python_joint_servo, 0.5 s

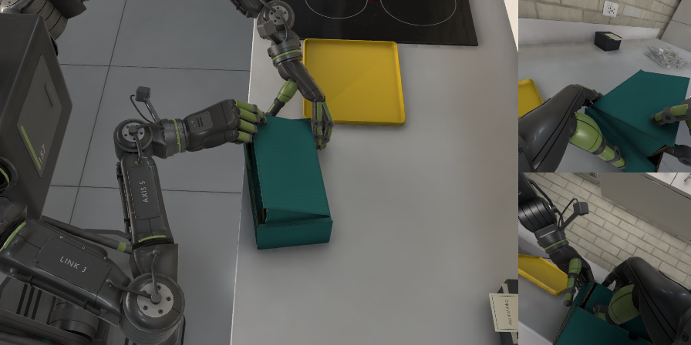R joints 72 22 -86 130 -9 -89 88, 462 52 107, 68 31 -66, 66 12 74, 16, tips 16 26 124, 15 69 125, 7 43 71, -10 40 64, -21 39 57. L joints 116 40 -137 91 5 25 154, 535 83 56, -27 -69 -67, -93 37 0, 96, tips 15 12 123, 21 -105 125, 4 -106 125, -13 -107 122, -28 -104 102. Torso joints 331. Base. Camera 506 -711 1023, -2 58 -81, 100 5 0
right.servo_j([1.260, 0.382, -1.493, 2.276, -0.161, -1.552, 1.533])
right.gripper.move(0.016)
right.move_thumb(0.016, 0.026, 0.124)
right.move_index(0.015, 0.069, 0.125)
right.move_middle(0.007, 0.043, 0.071)
right.move_ring(-0.010, 0.040, 0.064)
right.move_little(-0.021, 0.039, 0.057)
left.servo_j([2.026, 0.690, -2.384, 1.588, 0.081, 0.436, 2.687])
left.gripper.move(0.096)
left.move_thumb(0.015, 0.012, 0.123)
left.move_index(0.021, -0.105, 0.125)
left.move_middle(0.004, -0.106, 0.125)
left.move_ring(-0.013, -0.107, 0.122)
left.move_little(-0.028, -0.104, 0.102)
torso.move(0.331)
base.move(0.000, 0.000, 0.000)

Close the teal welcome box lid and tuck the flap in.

right.servo_j([1.317, 0.344, -1.291, 2.234, 0.343, -1.636, 1.444])
right.gripper.move(0.023)
right.move_thumb(0.015, 0.019, 0.125)
right.move_index(0.015, 0.074, 0.125)
right.move_middle(0.007, 0.043, 0.073)
right.move_ring(-0.010, 0.040, 0.065)
right.move_little(-0.021, 0.039, 0.059)
left.servo_j([2.022, 0.691, -2.382, 1.589, 0.080, 0.434, 2.684])
left.move_index(0.021, -0.106, 0.124)
left.move_ring(-0.013, -0.106, 0.122)
torso.move(0.332)
